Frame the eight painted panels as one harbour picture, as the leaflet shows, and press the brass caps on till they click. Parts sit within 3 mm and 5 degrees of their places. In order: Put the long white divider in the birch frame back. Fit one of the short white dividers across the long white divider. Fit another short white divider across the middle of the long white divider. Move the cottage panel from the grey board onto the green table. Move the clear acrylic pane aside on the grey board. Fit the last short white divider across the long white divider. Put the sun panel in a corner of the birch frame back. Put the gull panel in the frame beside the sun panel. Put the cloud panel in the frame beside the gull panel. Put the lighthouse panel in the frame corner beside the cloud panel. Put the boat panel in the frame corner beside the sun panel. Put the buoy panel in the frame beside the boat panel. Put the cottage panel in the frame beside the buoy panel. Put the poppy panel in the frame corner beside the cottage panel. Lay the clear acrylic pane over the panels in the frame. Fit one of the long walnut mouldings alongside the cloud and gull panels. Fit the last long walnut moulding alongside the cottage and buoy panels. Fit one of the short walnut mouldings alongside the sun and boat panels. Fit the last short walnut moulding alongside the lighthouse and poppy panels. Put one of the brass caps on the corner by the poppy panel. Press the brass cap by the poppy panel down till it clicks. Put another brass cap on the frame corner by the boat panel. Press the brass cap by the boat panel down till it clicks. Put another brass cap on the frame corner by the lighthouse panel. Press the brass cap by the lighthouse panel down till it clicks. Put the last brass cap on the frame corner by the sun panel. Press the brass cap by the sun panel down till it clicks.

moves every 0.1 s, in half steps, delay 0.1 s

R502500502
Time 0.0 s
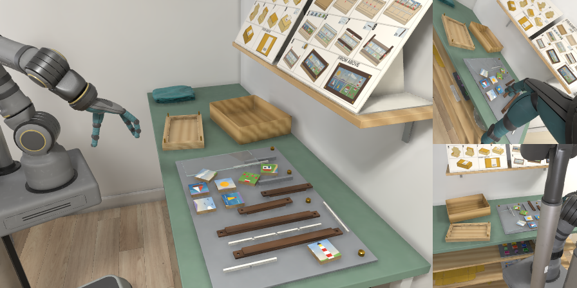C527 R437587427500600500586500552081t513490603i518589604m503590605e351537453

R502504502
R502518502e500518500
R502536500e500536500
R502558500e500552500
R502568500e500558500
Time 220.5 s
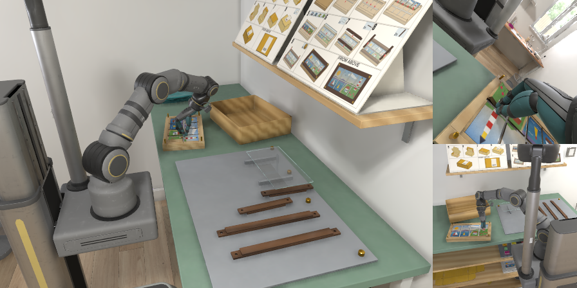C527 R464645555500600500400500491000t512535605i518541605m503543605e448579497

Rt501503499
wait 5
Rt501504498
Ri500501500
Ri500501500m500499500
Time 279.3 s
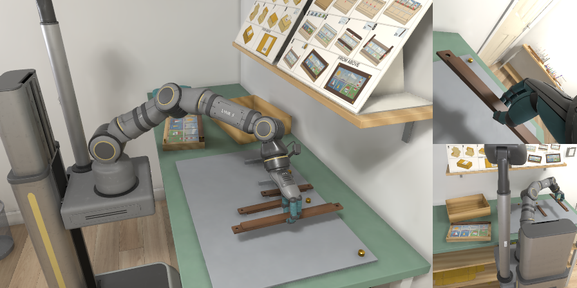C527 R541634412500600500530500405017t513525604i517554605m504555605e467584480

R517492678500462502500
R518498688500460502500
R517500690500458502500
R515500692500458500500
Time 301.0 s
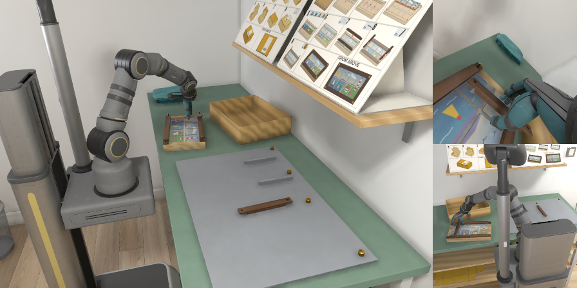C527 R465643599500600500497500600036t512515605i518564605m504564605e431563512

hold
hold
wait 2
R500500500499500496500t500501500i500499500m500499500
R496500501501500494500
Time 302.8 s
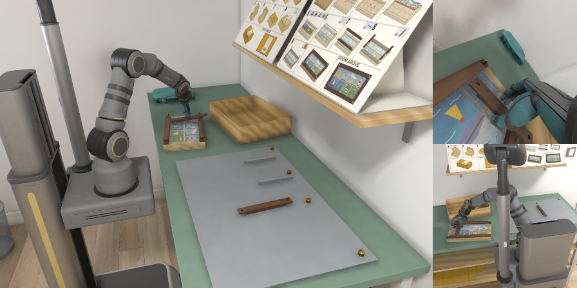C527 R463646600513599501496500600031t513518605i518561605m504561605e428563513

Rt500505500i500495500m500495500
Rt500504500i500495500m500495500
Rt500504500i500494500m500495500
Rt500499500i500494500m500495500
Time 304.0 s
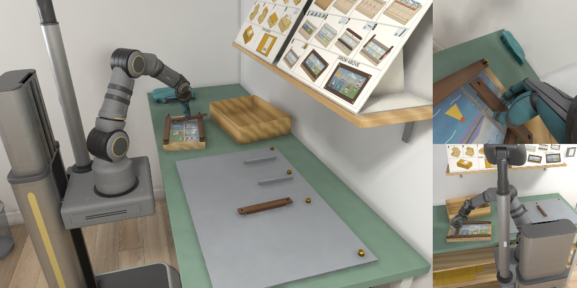C527 R463646600513599501496500600017t513524604i518554606m504554605e428563513

hold
R502486498
R498474500
R489458518499498506500
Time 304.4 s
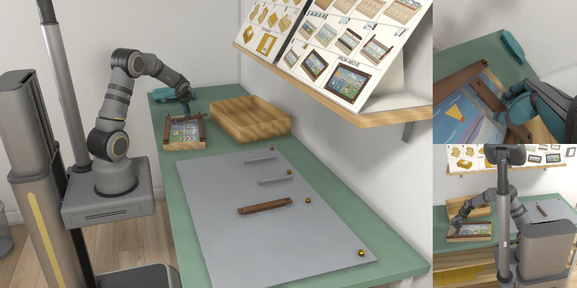C527 R463646600513599501496500600017t513524604i518553606m504554605e428563513

R477452541498496513500
R463464565498492521500
R457482579498490523500
R465506565499492518500
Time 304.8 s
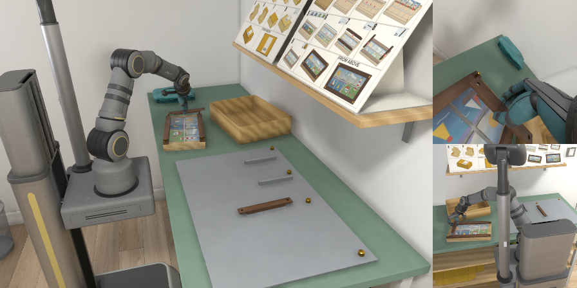C527 R459640606507600500493501600017t513524604i518553606m504554605e428563514

R479520540500494512500
R489522518
R497514505
hold
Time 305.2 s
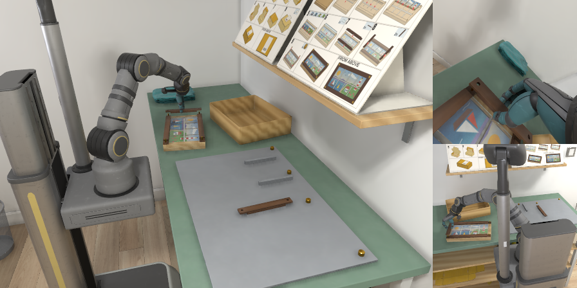C527 R455642613500600500490500600017t513524604i518553606m504554605e430568520

hold
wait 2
R502502500
R502506500
R502510500
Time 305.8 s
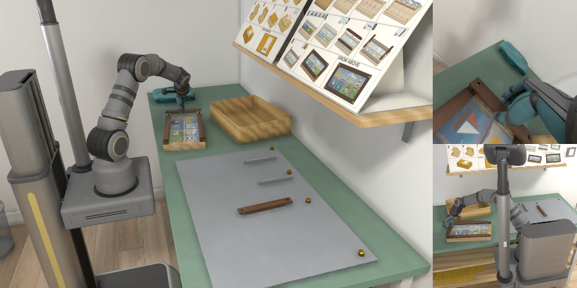C527 R455643613500600500490500600017t513524604i518553606m504554605e430568521

R502512500
R500512500
R500510498
hold
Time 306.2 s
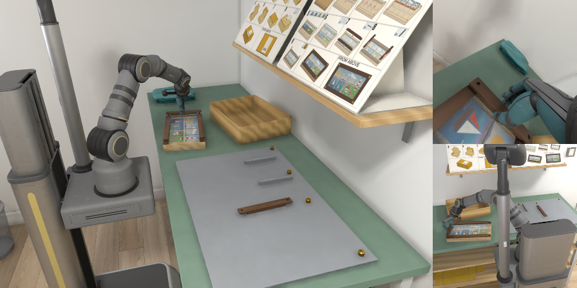C527 R455645614500600500490500600017t513524604i518553606m504554605e431569521

R502504498
hold
hold
hold
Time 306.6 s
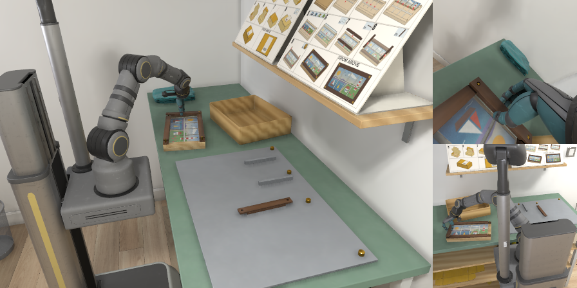C527 R455645614500600500490500600017t513524604i518553606m504554605e431569521

hold
R500498500502500500500
R500502500502500498500
R500504502
R500508500
R500510500
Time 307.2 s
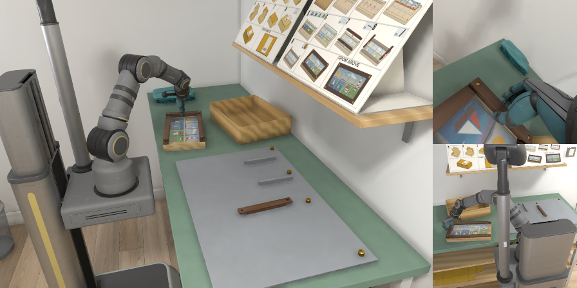C527 R455646614501600500490500600017t513524604i518553605m504554605e431569521

R500510500
R500508500
hold
hold
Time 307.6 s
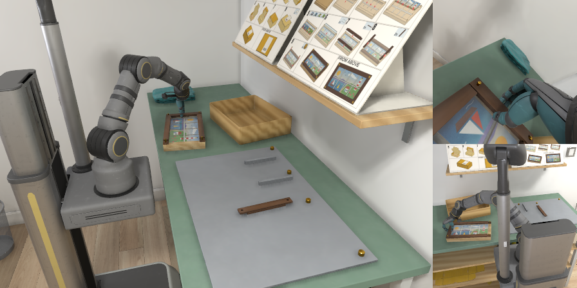C527 R455647614501600500490500600017t513523605i518553605m504553605e431570522

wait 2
Rt500508498i500495499m500498499
Rt500501500i500500501m500499500
Rt500499500i500501500m500501500
Rt500499500i500502500m500502500
Rt500499500i500502499m500503500
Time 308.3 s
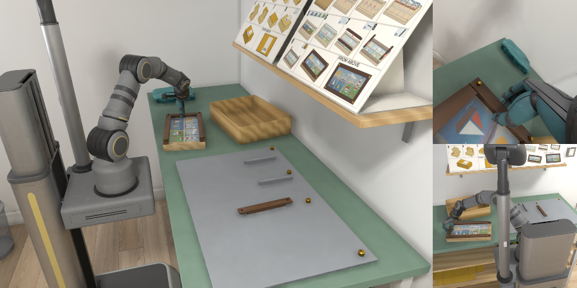C527 R455648614501600500490500600020t513521605i518554606m504554605e431570522

Rt500498500i500503500m500503500
Rt500496500i500505500m500505500
hold
Rt500499500
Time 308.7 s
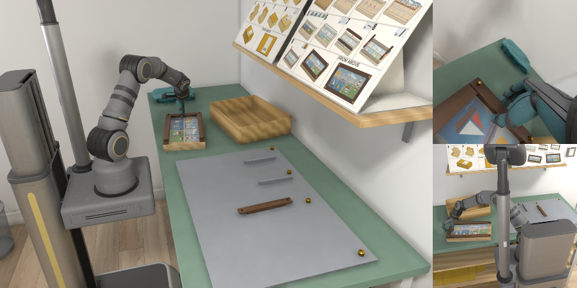C527 R455648614501600500490500600027t512518605i518558606m504559605e431570522

hold
R502492498
R502480498
R508462488t500499500i500502500m500502500
R517444471
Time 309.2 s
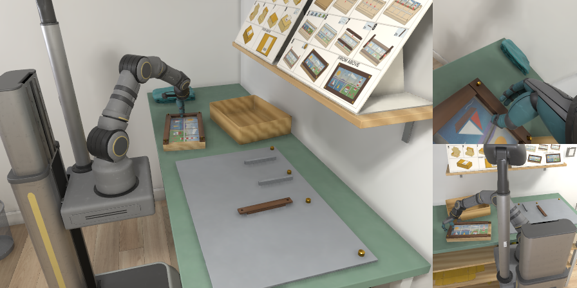C527 R455646614501600500490500600030t512518605i518560606m504560605e431570522

R538444439500496500500m500501500e494466454
R562458400500494500500
R582476366500492500500
R597490345500490502500
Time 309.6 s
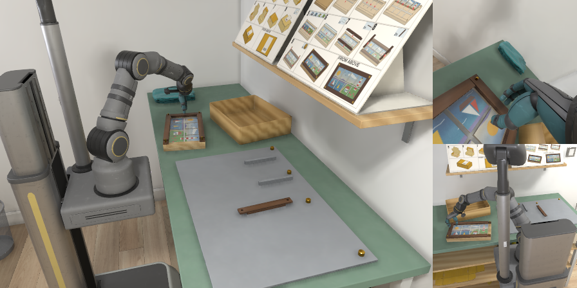C527 R461639605501600501489499599032t512517605i518562606m504562605e431565516

R602496336500490502500
R603500332498488502500
R602500330498488500500
R602500330498488500500
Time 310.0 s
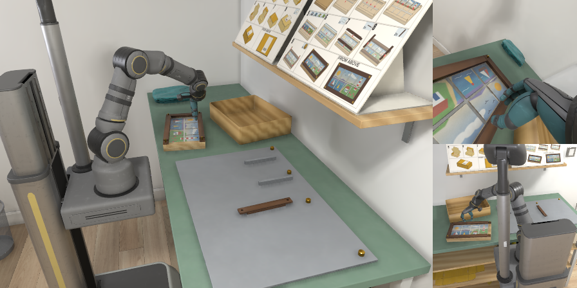C527 R475639581501600501483499599032t512517605i518562606m504562605e433560504

R602500330498490500500
R604500330500490502500
R604500330500490502500
R603500332500490502500
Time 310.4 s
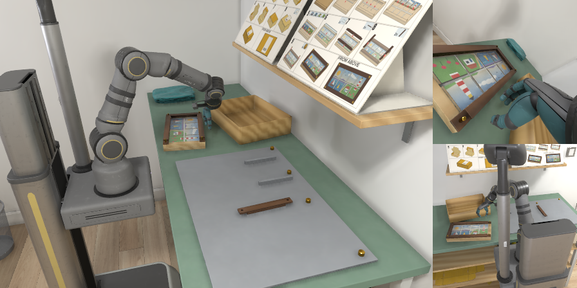C527 R490639556501600501478499598032t512517605i518562606m504562605e436559497

R598500339498490500500e549522479
R588500355498490500500
R573500380498492500500
R554500412498494500500
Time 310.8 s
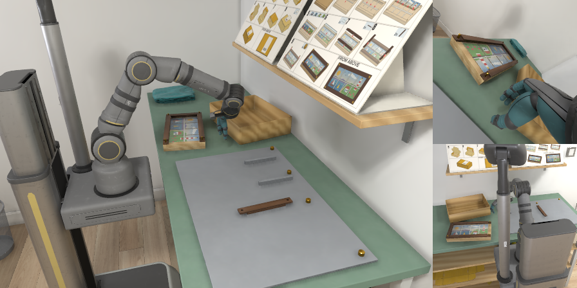C527 R504639533500600501473499596032t512517605i518562606m504562605e443562493

R534500441
hold
hold
hold
